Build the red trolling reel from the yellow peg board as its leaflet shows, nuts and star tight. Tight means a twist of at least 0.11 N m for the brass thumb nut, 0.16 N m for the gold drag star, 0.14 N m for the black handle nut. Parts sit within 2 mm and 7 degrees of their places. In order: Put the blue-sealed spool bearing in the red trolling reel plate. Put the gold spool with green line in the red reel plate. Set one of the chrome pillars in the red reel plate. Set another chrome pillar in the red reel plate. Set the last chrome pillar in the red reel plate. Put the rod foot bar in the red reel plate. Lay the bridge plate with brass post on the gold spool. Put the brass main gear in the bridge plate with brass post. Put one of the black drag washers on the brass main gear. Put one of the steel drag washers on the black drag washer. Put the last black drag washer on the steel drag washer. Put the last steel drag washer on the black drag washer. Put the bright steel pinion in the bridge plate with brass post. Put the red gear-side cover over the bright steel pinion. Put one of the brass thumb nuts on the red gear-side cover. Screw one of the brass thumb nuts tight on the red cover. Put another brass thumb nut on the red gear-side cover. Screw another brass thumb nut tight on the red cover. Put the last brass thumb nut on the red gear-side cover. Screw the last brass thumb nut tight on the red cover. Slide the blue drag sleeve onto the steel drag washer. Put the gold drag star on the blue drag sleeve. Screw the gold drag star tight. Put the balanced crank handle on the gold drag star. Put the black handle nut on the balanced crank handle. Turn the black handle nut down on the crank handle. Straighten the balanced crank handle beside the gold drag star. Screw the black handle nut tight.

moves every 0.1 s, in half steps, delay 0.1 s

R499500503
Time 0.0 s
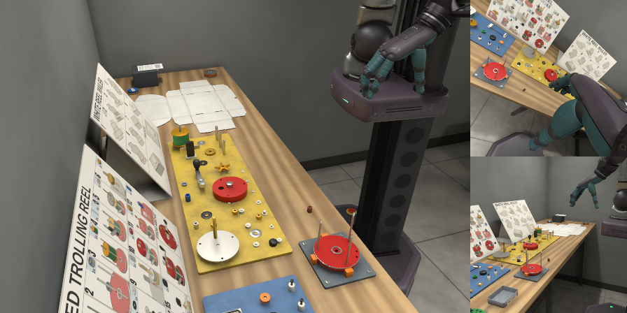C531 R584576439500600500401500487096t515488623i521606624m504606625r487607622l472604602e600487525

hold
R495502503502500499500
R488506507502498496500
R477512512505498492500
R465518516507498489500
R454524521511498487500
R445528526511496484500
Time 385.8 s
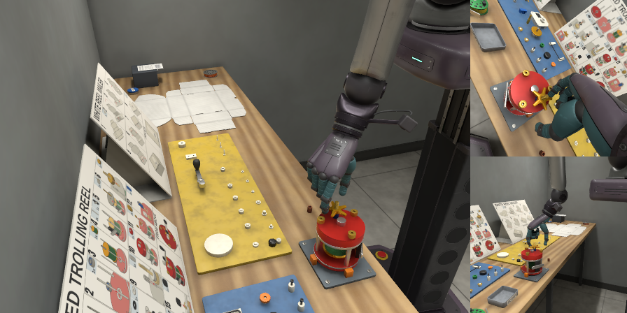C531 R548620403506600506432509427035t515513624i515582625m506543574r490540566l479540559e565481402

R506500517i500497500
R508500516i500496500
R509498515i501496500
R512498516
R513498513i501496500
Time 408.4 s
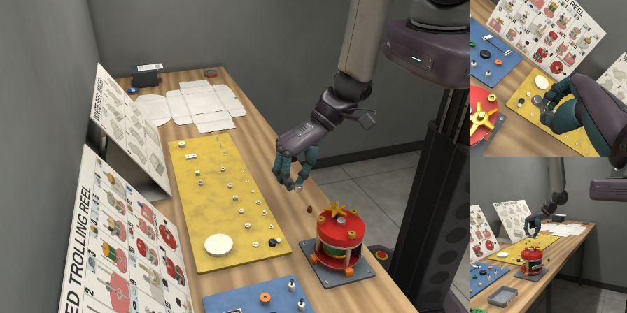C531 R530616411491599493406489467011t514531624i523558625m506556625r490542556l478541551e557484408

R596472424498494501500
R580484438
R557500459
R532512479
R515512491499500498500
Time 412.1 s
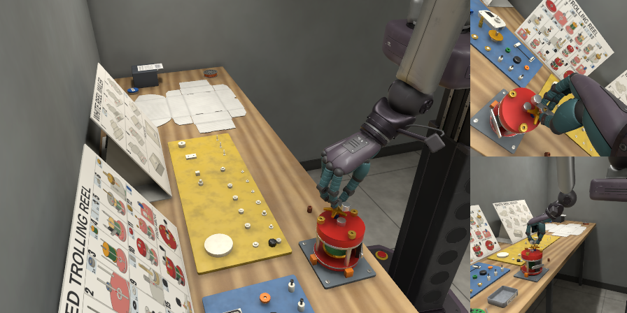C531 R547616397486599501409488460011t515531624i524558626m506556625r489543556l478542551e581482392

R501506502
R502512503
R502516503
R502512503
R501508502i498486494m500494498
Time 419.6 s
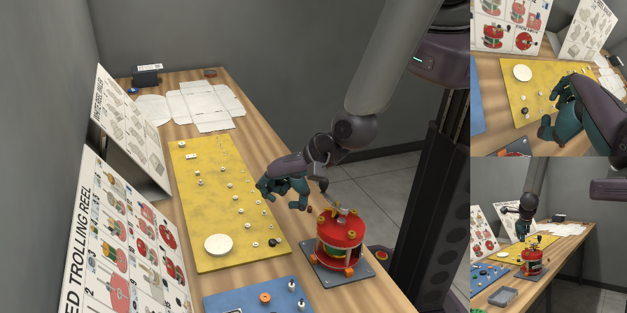C531 R519624402499600502415498553014t517526606i517566607m506543574r490540566l479539560e571489394

R489574504497514499500m500500501r500500501
R497558502498506501500i500502501
R501534502
hold
hold
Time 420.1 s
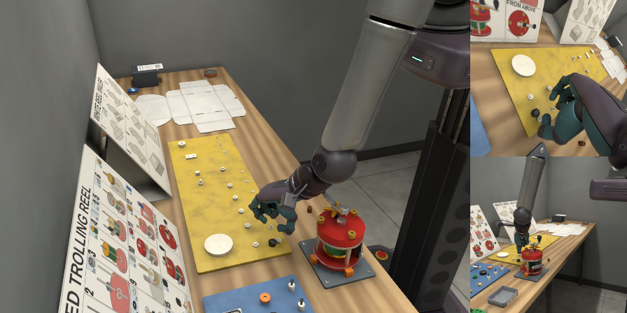C531 R516639402500600501423500564015t517526606i517568608m506543575r490540566l479539560e564503393

hold
R502512503
R502526503
R502540503
R502544503
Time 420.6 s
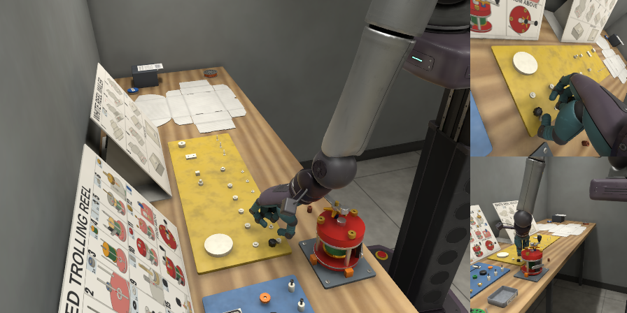C531 R516642402500600501423500564015t517526606i517568608m506543575r490540566l479539560e564505393

R501540502
R501534502
R501526502
R501518502
R502510503
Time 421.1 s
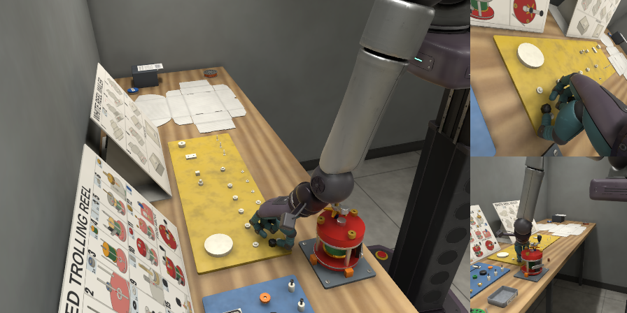C531 R516650402500600500423500564015t517526606i517568608m506543575r490540566l479539560e563513392

hold
hold
R501500502
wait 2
Rt501505500i500495500
hold
Ri501495500
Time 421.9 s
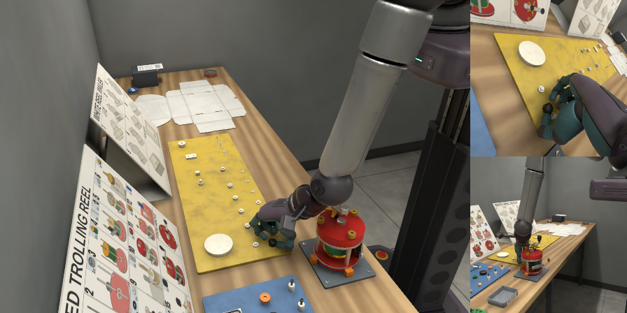C531 R516651402500600500423500564014t517527606i517567608m506543575r490540566l479539560e562515392

Ri501495500
Rt500501500i501495500
Ri500499500
Rt500500499i500498499m500500499r500500499
Rt500503498i500496497m500500497r500500497l500500498
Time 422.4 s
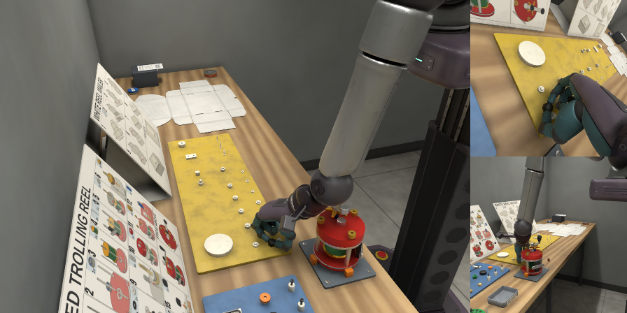C531 R516651402500600500423500564007t517530607i518561609m506543575r490540566l479539560e562515392

Rl500500497
Rt501505498i501495498m500500497r500500497
Rm500500497r500500497l501500497
Rm500500497r500500497
Rt500503499m500500497r500500497l501501498
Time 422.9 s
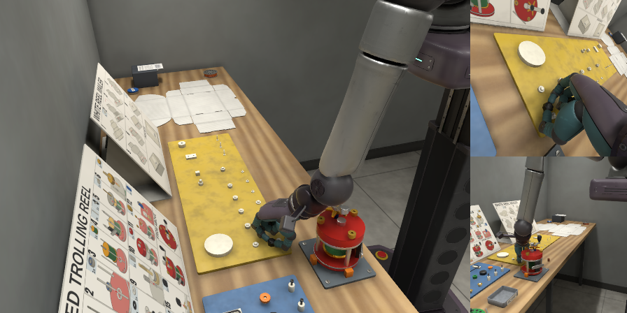C531 R516651402500600500423500564005t518532606i518561608m506544570r490540562l479539556e562515392

Ri501494498m500500497r500500497l500500498
R501496502
R501490502m500500497r500501497l500500498
R501482502e504484500
R504468502e510474497
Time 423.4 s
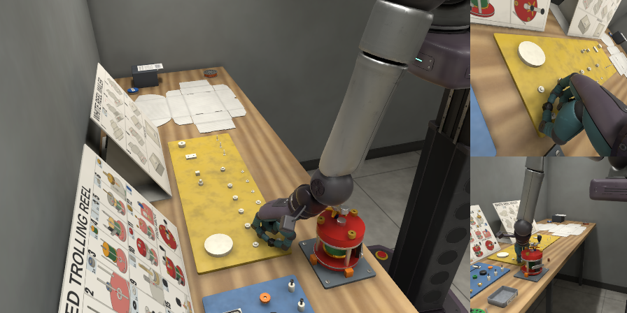C531 R516651402500600500423500564005t518532606i518560608m506544566r490540558l479539553e562514392

R505450501500498500500m500501498r500501499l500501499
R512426500500490500500
R521404499500482500500
R540392497500466500500r499502499l500501499
R555390495500452500500e619408469
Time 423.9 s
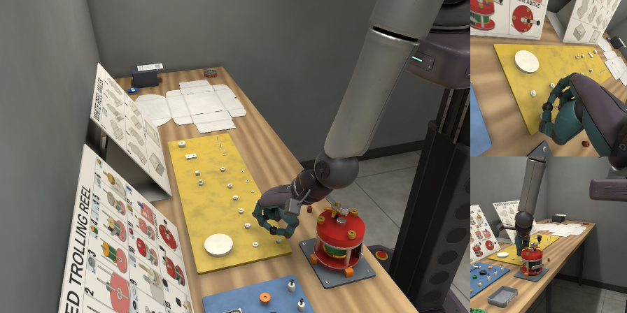C531 R518640402500600500420500560006t518532606i518560608m506545563r490541556l478541551e566504391

R563406493500446500500e645434458
R562424495500448500500e626450469
R560436499500452500500e561440505
R564436499501448497500e503416540
R571428495499438498500e478398564
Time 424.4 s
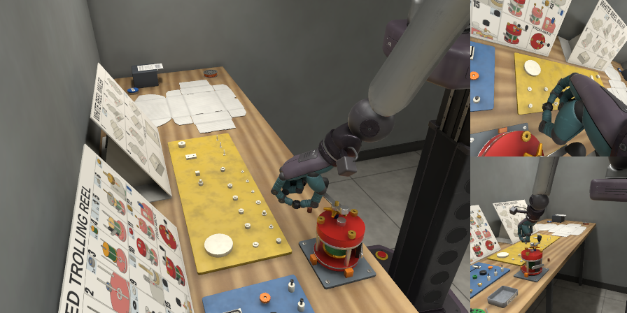C531 R529621401499600501404499529006t518532606i518560608m506545563r490543556l478541551e589488386

R577428489499432498500
R579438488497430499500
R567478488497442499500
R551520493497456499500
R532548495500472500500
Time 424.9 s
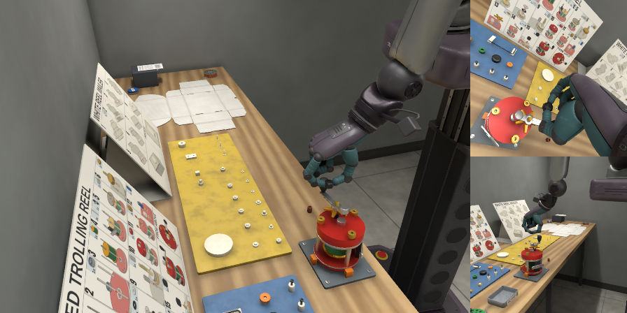C531 R544609399500600500401500486006t518532606i518560608m506545563r490543556l478541551e584471398

R516552500500486500500
R507536500
R502518503
hold
hold
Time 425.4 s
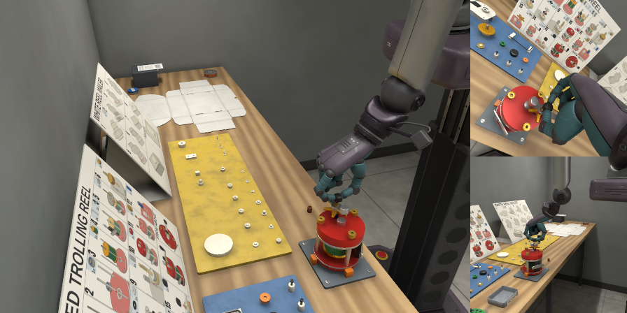C531 R547617398500600500403500474006t518532606i518560608m506545563r490543556l478541551e579479395

hold
R503502501
R503506501
R501506502
R501506502
R499504503
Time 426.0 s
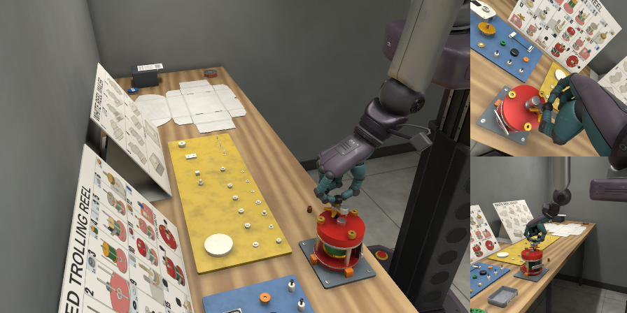C531 R548618398500600500403500474006t518532606i518560608m506545563r490543556l478541551e579480395

R501504502
R501504502
R501504502
R502504503
R502504503
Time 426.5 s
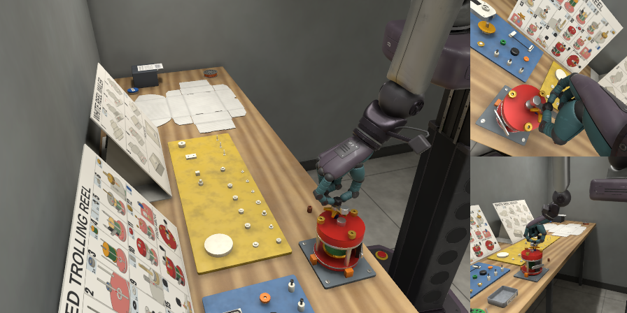C531 R547619398500600500403500474006t518532606i518560608m506545563r490543556l478541551e578481394

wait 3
Rt500501499i501497498
Rt500499500i500499500
Rt500498500i500502500
Rt500496500i499504500
Rt499494500i499507499m500499503r500499502l500499501
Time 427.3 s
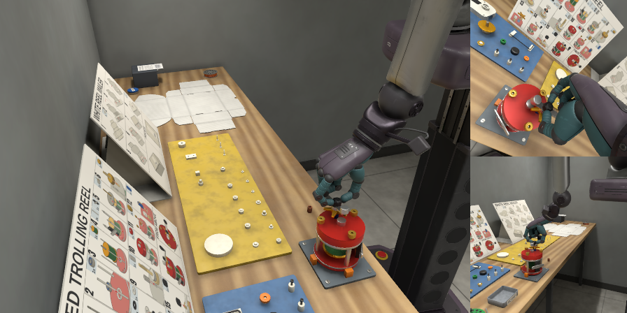C531 R547620398500600500403500474008t518530606i518562608m506545563r490543556l478541551e578482394

Rt499496500m500500506r501497503l501498505
Ri499503500m500499507r500499505l500499504
Rm500500506r500499503
R499498503504500502500m500500505r500501505l501499504
R500498507512500504500i500499500r500499505l501499504
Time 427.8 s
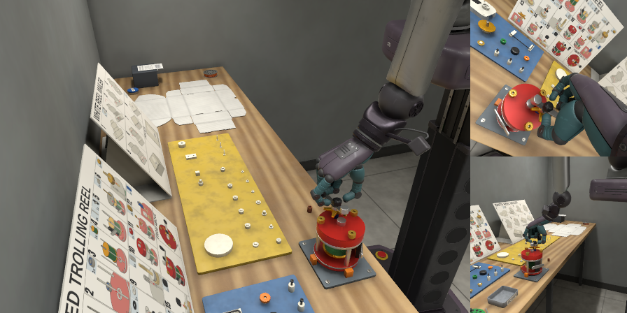C531 R547620398500600500403500474015t517526606i517568608m506544571r490541561l478540555e578482394

R501498509522500506500m500500502r500499505l501499504
R500498512527500507500r500500502
R500496512530500508500r500500501
R498496513530500508500
R498496513531500509500
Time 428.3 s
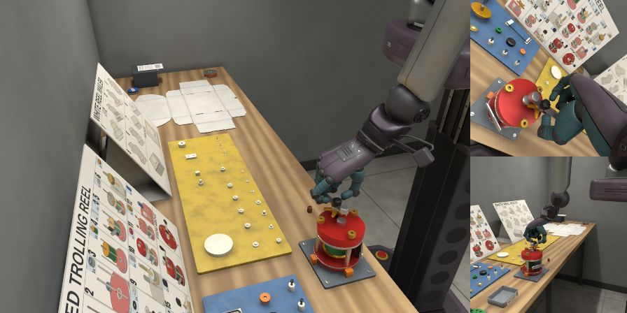C531 R547620400496599516403500474015t517526606i517567608m506544574r490540566l479539560e589483389

R498498513531500509500
R498498513531500509500
R499498510528500509500
R495498508528500509500e587548483
R490500506526500508500e515518493
